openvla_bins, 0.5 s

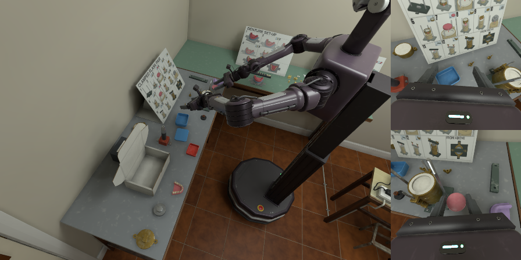R 144 -309 1478, -82 33 47, 5 -78 62, 48. L -45 -158 1248, -61 -4 79, 67 -55 50, 86. Base. Camera 1039, 8 -62 -78

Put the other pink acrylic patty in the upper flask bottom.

139 142 44 128 128 128 89 128 128 128 128 128 128 199 128 128 128
